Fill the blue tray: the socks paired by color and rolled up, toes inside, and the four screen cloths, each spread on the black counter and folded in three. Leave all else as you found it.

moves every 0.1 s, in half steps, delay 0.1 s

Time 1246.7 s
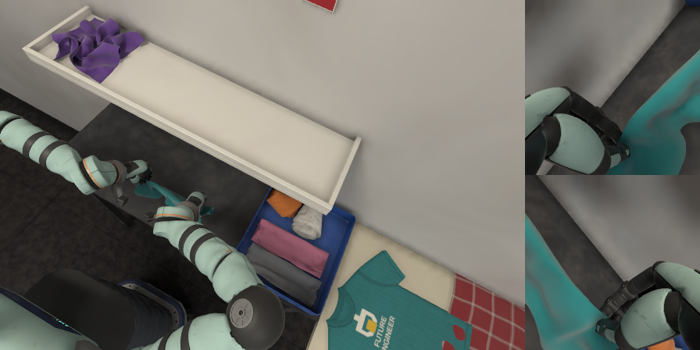C562 R477696322501600500537500593000t512536603i517547605m504545604e511618251 L437697344500600500444500417000t513464603i516453605m503454604e352639350

B498442500
B498437499
B498434499
B497432500
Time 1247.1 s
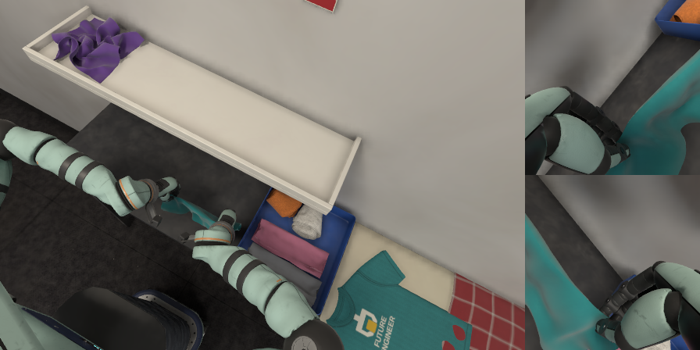C562 R500696309501600500537500593000t512536603i517547605m504545604e533618239 L460697331500600500444500417000t513464603i516453605m503454604e374639338

B497430500
B498431500
B498433500
B498435499
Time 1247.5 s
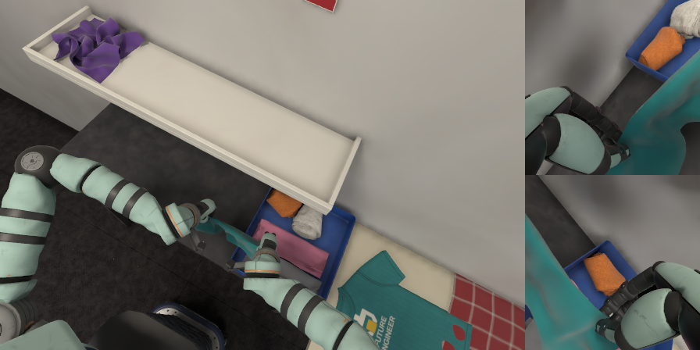C562 R527696294500600500537500593000t512536603i517547605m504545604e559618224 L487696316500600500444500417000t513464603i516453605m503454604e400639323

B498439499
B498444500
B498449500
B498455500
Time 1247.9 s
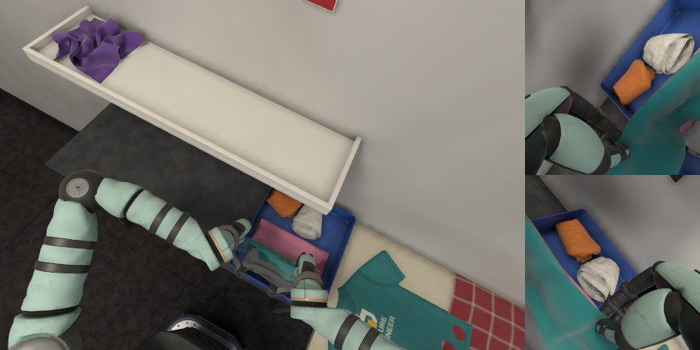C562 R551696281500600500537500593000t512536603i517547605m504545604e583618211 L510697303500600500444500417000t513464603i516453605m503454604e424639310

B498463500
B499470500
B500479500
B500488500
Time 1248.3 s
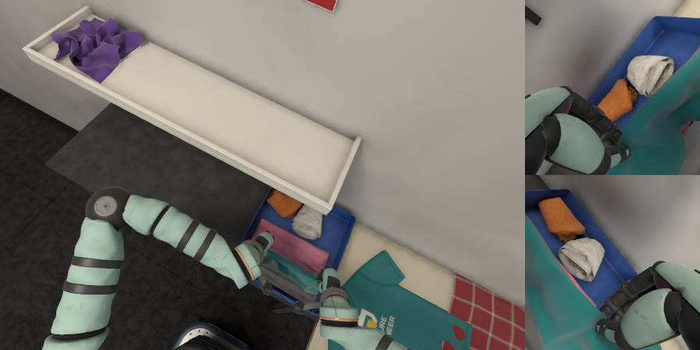C562 R564696273500600500537500593000t512536603i517547605m504545604e598618203 L523696295500600500444500417000t513464603i516453605m503454604e439639302

hold
hold
hold
hold
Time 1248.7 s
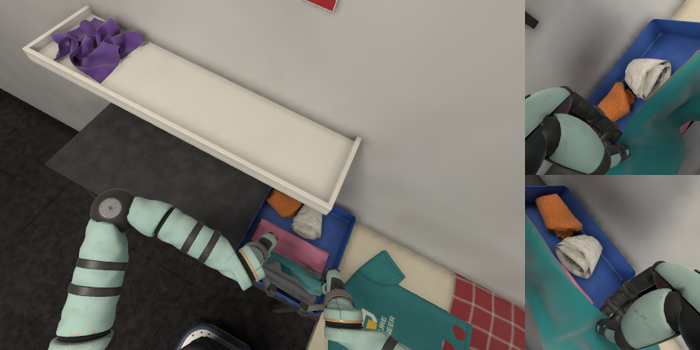C562 R565696273501600500537500593000t512536603i517547605m504545604e601618201 L524697295500600500444500417000t513464603i516453605m503454604e442639300

hold
hold
hold
hold
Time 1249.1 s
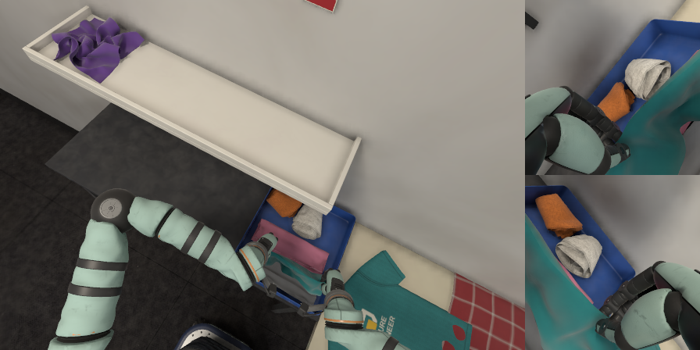C562 R565696273500600500537500593000t512536603i517547605m504545604e601618201 L525697295500600500444500417000t513464603i516453605m503454604e442639300

R492512491496500501500 L492512491497500503500
R490528482490500503500 L487528482491500505500
R489532478488500505500 L486534478490500506500
R488532479490500506500 L486532478490498506500
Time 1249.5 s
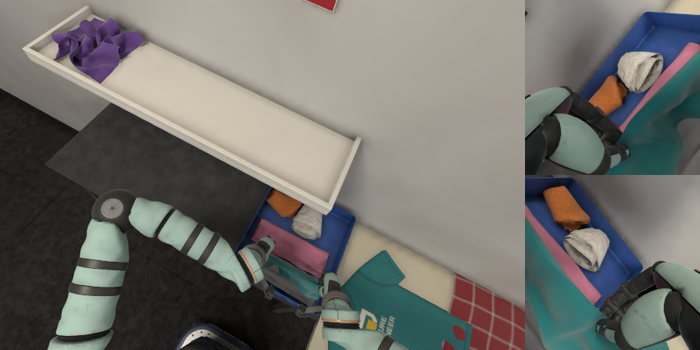C562 R564701270499600495537505593000t512536603i517547605m504545604e601619202 L523701292497600496444495417000t513464603i516453605m503454604e442640300

R488532479490500506500 L486532478490498506500
R489532481488500505500 L488530479490500506500
R494528490491500502500 L494526490492500506500
R499524498494498502500 L499524498495500504500
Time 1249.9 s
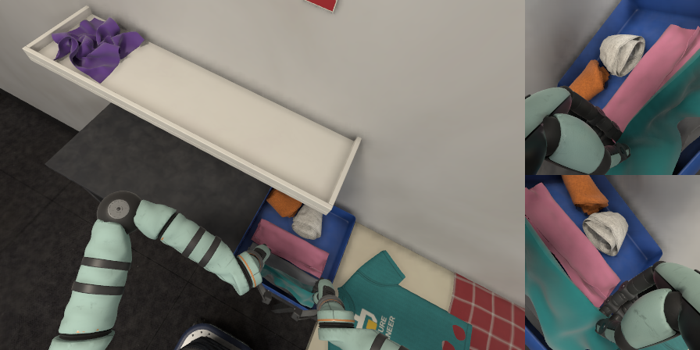C562 R562709266495599487537514592000t512536603i517547605m504545604e601623206 L521709288492599488445485418000t513464603i516453605m503454604e443644301

R501522502 L501524502496500501500
R504520505496500501500 L501522504496500501500
R506516513 L506514513497500503500
R511508522497500503500 L512508524497500503500
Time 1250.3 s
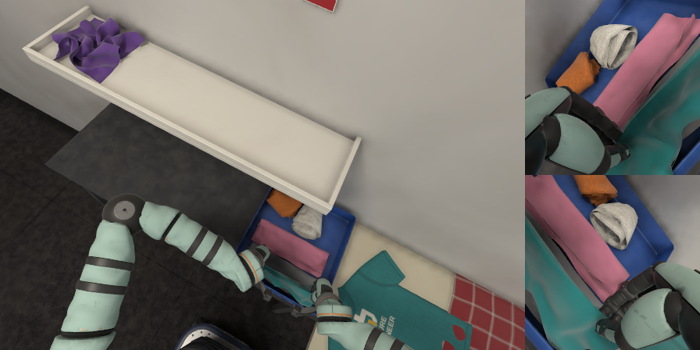C562 R562714267494598483536518591000t512536603i517547605m504545604e601625208 L521714289490598485445482418000t513464603i516453605m503454604e444648301

R513506525497500503500 L513506528497500503500
R513506525496500501500 L513506525497500503500
R512508524 L511508522
R510512521498500501500 L510512521498500501500
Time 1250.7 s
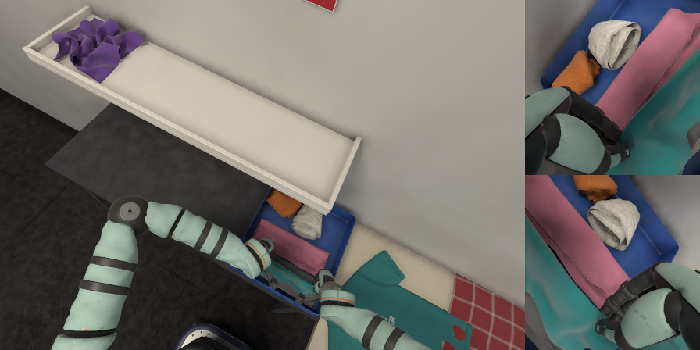C562 R566716274492598480536521591000t512536603i517547605m504545604e600628211 L525716295488598482446479419000t513464603i516453605m503454604e446651301

R508514519498500501500 L508514519
R508514519498500501500 L510514518497500500500
R510512518 L510512518
R509512516497500500500 L507512518498500501500
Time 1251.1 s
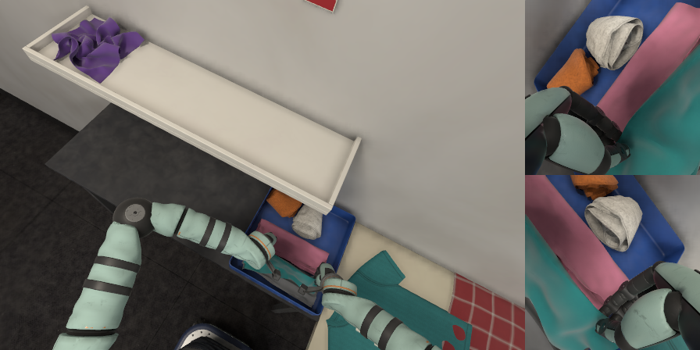C562 R568720278491597478536523590000t512536603i517547605m504545604e600632214 L527720300487597480446476419000t513464603i516453605m503454604e448654301

R503506510 L505506509
hold
hold
hold
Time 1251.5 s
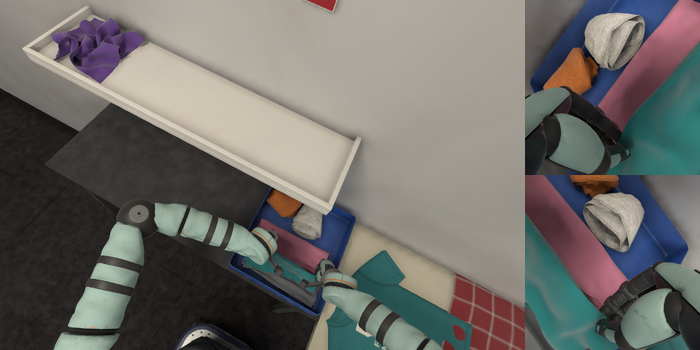C562 R569721280491597477536524590000t512536603i517547605m504545604e599633215 L528721301486597480446476419000t513464603i516453605m503454604e448655301

hold
R505508509e493504511 L504508507
R511518519e491514518 L507518515
R511522522 L507522518
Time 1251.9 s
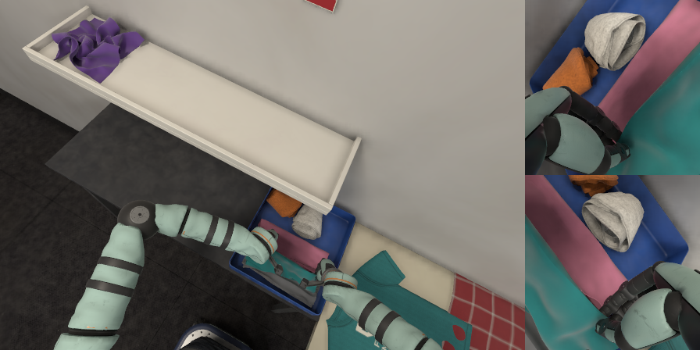C562 R570723281491597477536524590000t512536603i517547605m504545604e598633216 L529723302486597480446476419000t513464603i516453605m503454604e449656301

R511522519 L507522515
R507518515503500500500 L506518510502500499500
R505514509504500499500 L502514506503500497500
R504512507 L501512504503500497500
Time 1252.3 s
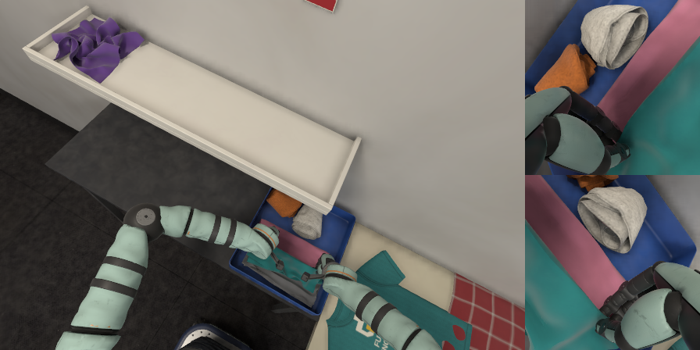C562 R572728286491597478536524590000t512536603i517547605m504545604e598637219 L530728306487597480446476419000t513464603i516453605m503454604e451659300

R504512507503500497500 L502512506503500497500
R505512509504500499500 L502512506503500497500
R505512509504500499500 L501512504503500497500
hold
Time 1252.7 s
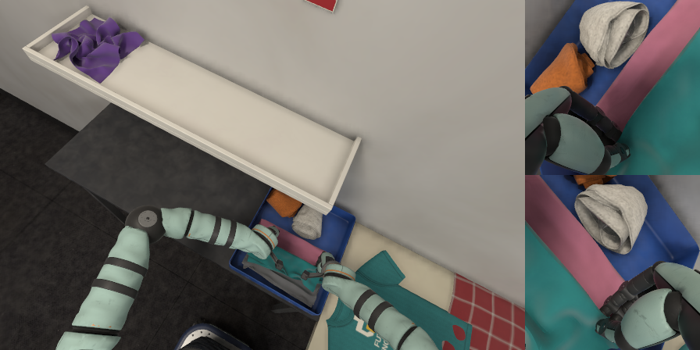C562 R573731288492598480536521591000t512536603i517547605m504545604e597640220 L531731307488598482446479419000t513464603i516453605m503454604e451662300

hold
R499496498 L499496498
hold
hold
R500498500t502512495i499489496 L500498503t501488495i501511496
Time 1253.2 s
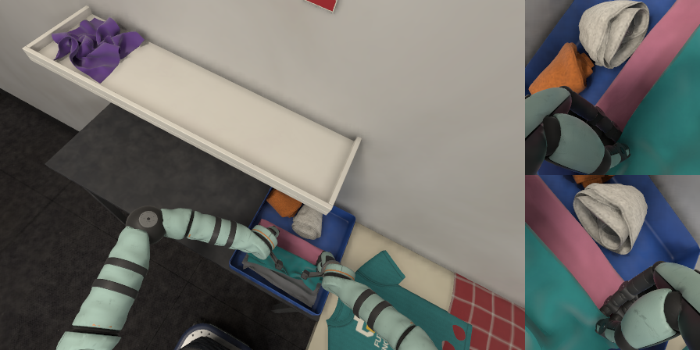C562 R574732288492598481536521591000t512536603i517547605m504545604e597641221 L531732307489598483446479419000t513464603i516453605m503454604e451663300

R501496504502500499500t501505498i500495498m500499499 L501496504503500500500t500495498i501506498m501500500
R502496506t501492501i500505500m500507501 L501496504t499508501i501496500m500493501
R501496504502500499500t500493502i500504500m500505501 L501496504502500499500t499508502m500495501
R501494504504500499500t501486502i500510500m500511501 L502494506503500497500t499515502i500490500m500490501
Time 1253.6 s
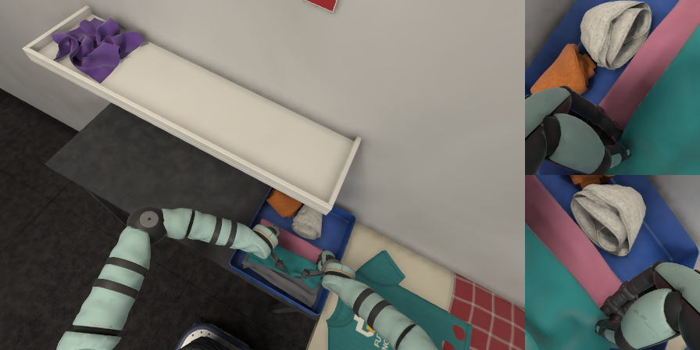C562 R574732290493598481536520591000t512535603i518547605m503546604e597641221 L532732309489598484446480419000t514465603i517453605m504452604e451663300

R502494506t500493501i500504500m500504500 L502494506t499507501i500495500m500497500
R503494503t500491500i500507500m500507500 L503494503502500499500t500509500i500492500m500493500
R503492503502500499500t500492500i500508500m500508500 L503492503503500497500t500508500i500492500m500493500
R501480502506500498500 L501480502505500496500t500507500
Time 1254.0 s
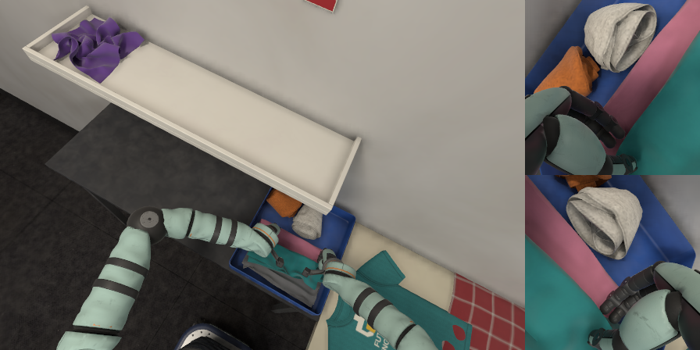C562 R575731291493598483536518591018t513524604i518554605m503555605e597642221 L532731310490598485445482418019t513477604i517445605m503445605e452663300

R499468498507500496500 L499466498506500495500
R497462497509500495500 L497460497508500494500
R496458495509500495500 L496458495509500495500
R494446490509500498500 L494448492507500496500
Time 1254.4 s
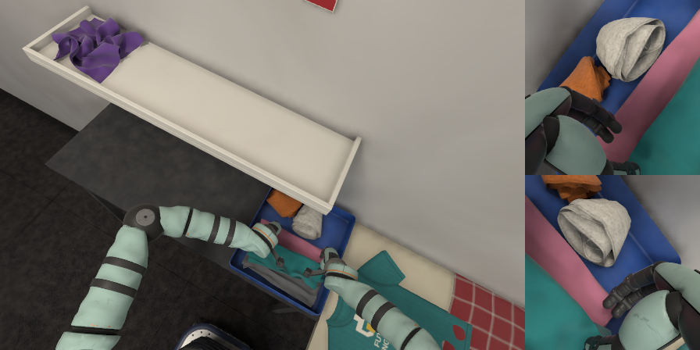C562 R575726291496599488537513592032t513517605i518562605m503562605e598638219 L533726311494599489445488418033t512483604i518438605m503438605e450660300

R490436482509500498500 L491436486506500495500
R488430479507500496500 L490432482506500495500
R489430478507500496500e501456473 L490430482507500496500
R489430478507500496500 L491430484507500496500
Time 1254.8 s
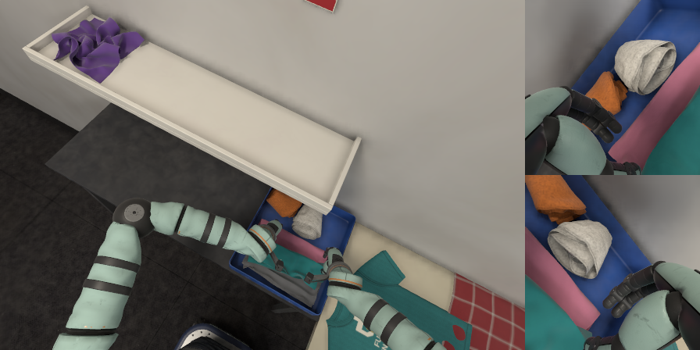C562 R573711288498600496537504593033t513517605i518562605m503562605e600628211 L531711308498600496444495417033t512483604i517438605m503438605e446651301

R489434481507500496500 L493434485507500496500
R493460488 L494458490
R496486495
hold
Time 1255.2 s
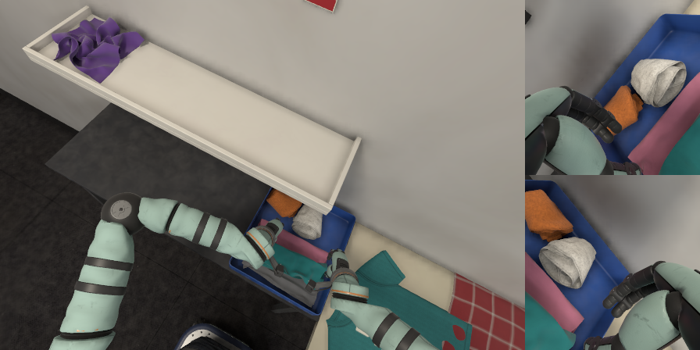C562 R572701285500600500537500593033t513517605i518562605m503562605e600623207 L530701306500600500444500417033t512483604i517438605m503438605e444645301

hold
R479472484t500498500i500502500m500502500 L478470487t500502500i500499500m500498500
R459444467500498500500t500497500 L458444472500502500500t500503500i500497500m500497500
R451434460500496500500t500496500i500503500m500503500 L449434464502504499500m500497500
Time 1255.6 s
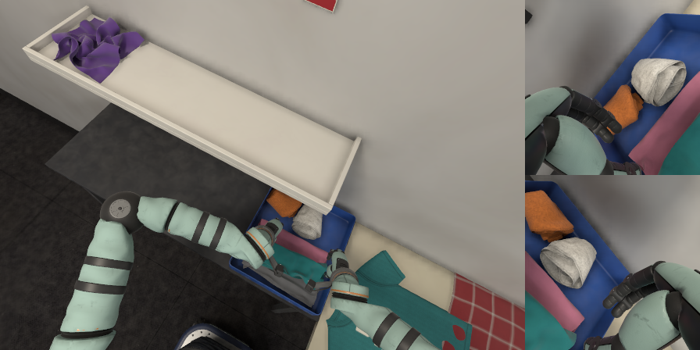C562 R571699284500600500537500593033t513517605i518562605m503563605e600622206 L529699305500600500444500417033t512484604i518438605m503438605e442644301

R451436460 L449436464500504500500t500502500
R452438462500498500500t500497500i500503500m500503500 L452438467t500503500i500497500m500497500
R459442467498496501500 L457442471498502501500
R475464479 L475464482
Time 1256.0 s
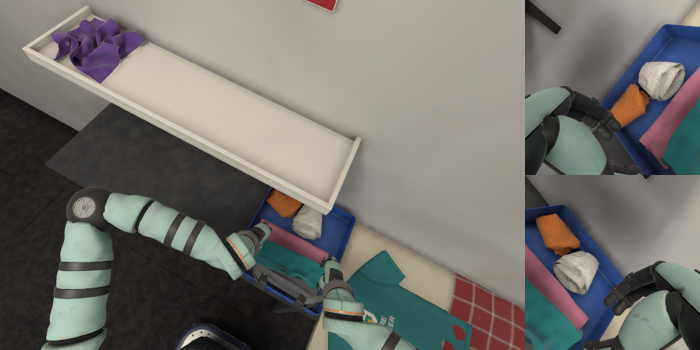C562 R559684275500600501534499594040t512513605i518566605m503566605e597611200 L517684297501600501442501418040t512487604i518434605m503434605e430632298

R489486491 L491486492
hold
hold
R496460498500498500500 L497460497500502500500
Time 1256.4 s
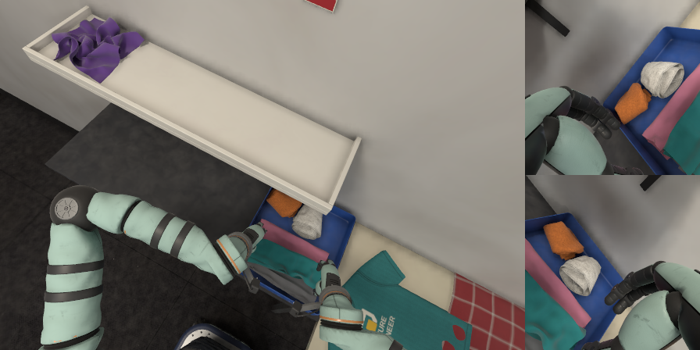C562 R557681273500600500534500594042t512512605i518567605m503567605e596610199 L515681296500600500442500419043t512488604i518433605m503433605e429631298

R492424499500496500500 L495422497500504500500
R489412496502496499500e484468474 L492410496500506500500
R490412498500496500500 L492412496
R492412499500496500500 L493414498500504500500
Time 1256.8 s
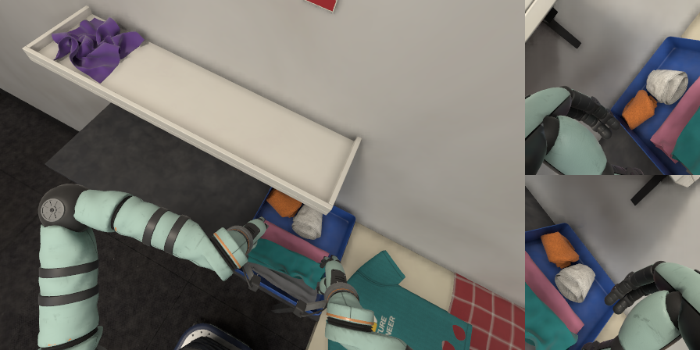C562 R556666273500600500531500595042t512512605i518567605m503567605e594604193 L514666295500600500439500421043t512488604i518433605m503433605e426623294

R493412501500496500500 L494414500500506500500
R493414501500496500500 L496414498
R492414499500496500500 L496414498501504502500
R494418500499494498500 L497418500501504502500
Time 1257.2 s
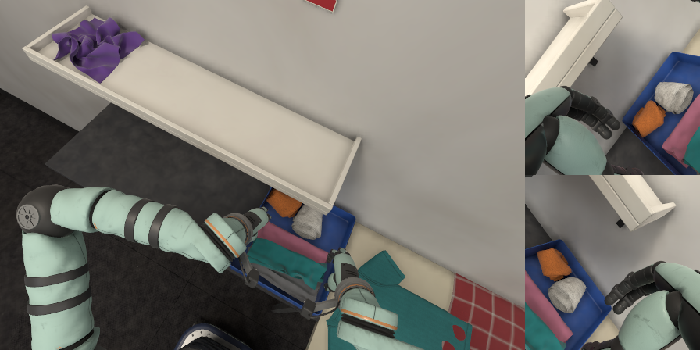C562 R554649274500600500528500596042t512512605i518567605m503567605e592600190 L513649296500600500437500422043t512488604i518433605m503433605e425617291

R497424503 L500422500500504500500
R500426506500496500500 L503426503500506500500
R500428506500496500500 L503428503
R500426506502496499500 L503428503502504499500
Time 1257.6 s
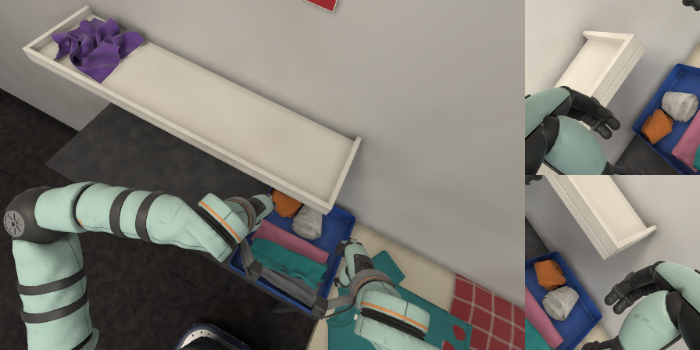C562 R554630275500600499524501597042t512512605i518567605m503567605e587596190 L513630296500600500434500425043t512488604i518433605m503433605e428610287

R501430507502496499500 L504430505502504499500
R505450519 L511448517
R514468532e483496527 L520468530
R519478541e485500531 L524478538
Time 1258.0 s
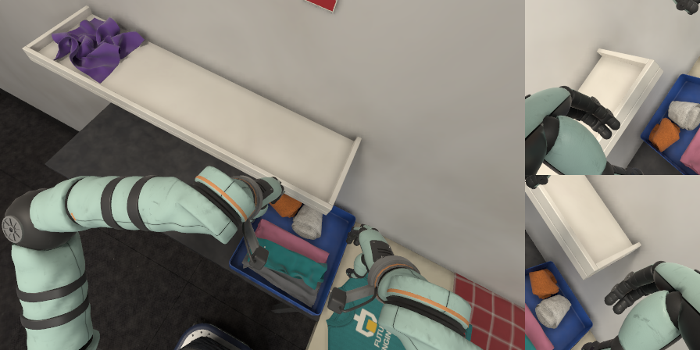C562 R554619277500600500522500597042t512512605i518567605m503567605e584594192 L514619298500600500432500426043t512488604i518433605m503433605e431606285

R520480543e486504536 L525480539
R518478540e484506537 L524478538
R514478535e483506535 L520478533
R508486519503500500500e491504523 L510484518
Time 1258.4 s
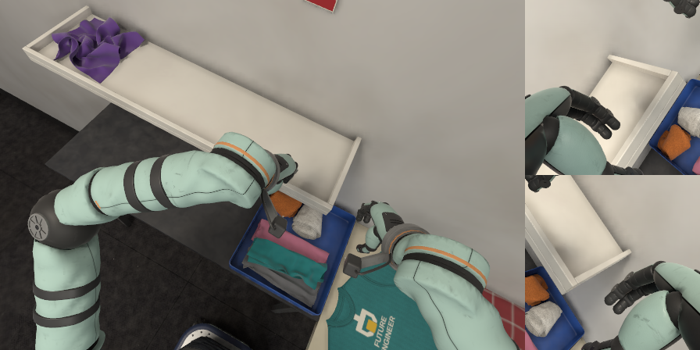C562 R559614287500600499522501597042t512512605i518567605m503567605e581594199 L520614308500600499432499426043t512488604i518433605m503433605e439606286

L503492503
R499496496
hold
hold
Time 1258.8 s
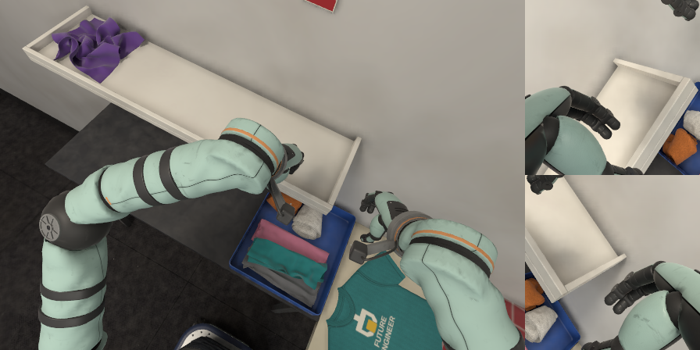C562 R560613290500600500522500597042t512512605i518567605m503567605e579595202 L522613310500600500432500426043t512488604i518433605m503433605e442606285

hold
B500501500
B500506500
B500513500
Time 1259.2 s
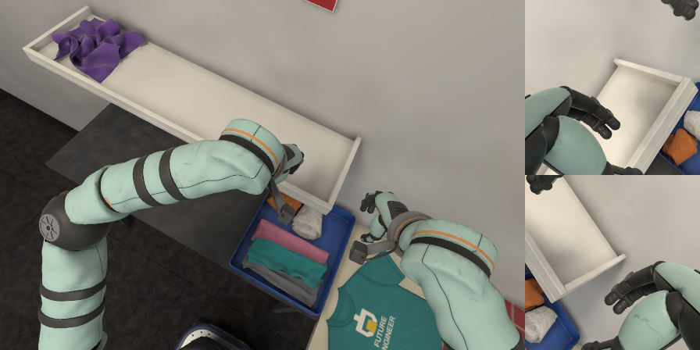C562 R560613290500600500522500597042t512512605i518567605m503567605e579595202 L522613310500600500432500426043t512488604i518433605m503433605e441606286

B501519500
B501526500
B501532500
B501538500
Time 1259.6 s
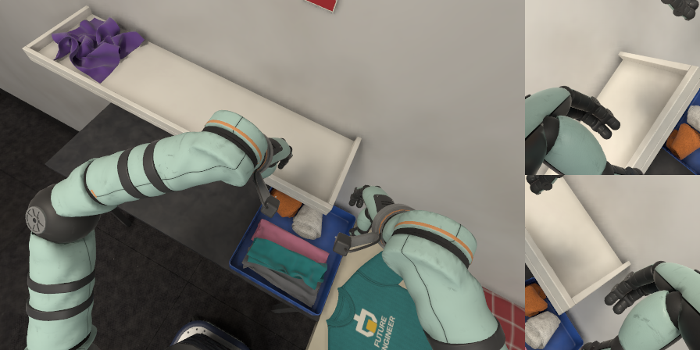C562 R554613294500600500522500597042t512512605i518567605m503567605e572595206 L515613314500600500432500426043t512488604i518433605m503433605e435606289

B501543500
R496496498 B501549500
B501553500
L493498501 B502558500
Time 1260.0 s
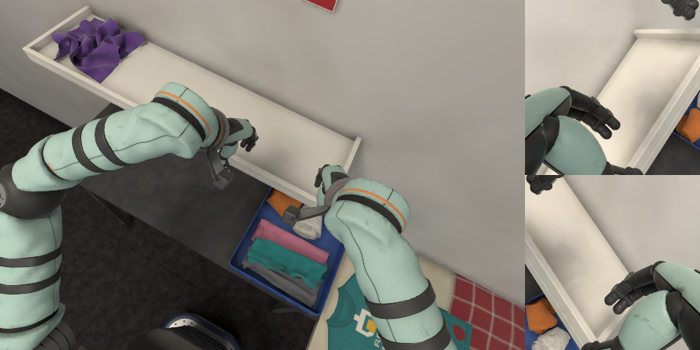C562 R537613303500600500522500597042t512512605i518567605m503567605e556595215 L499613323500600500432500426043t512488604i518433605m503433605e418606298

B502562500
B502565500
B502567500
B502569500
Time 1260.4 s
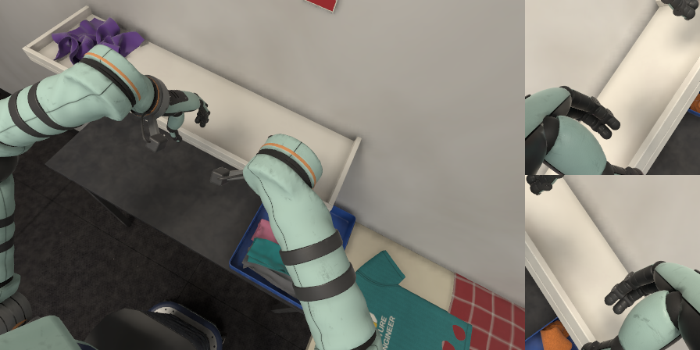C562 R510613318500600500522500597042t512512605i518567605m503567605e526595231 L471613338500600500432500426043t512488604i518433605m503433605e388606315

B501571500
B501572500
B502571500
B502571501
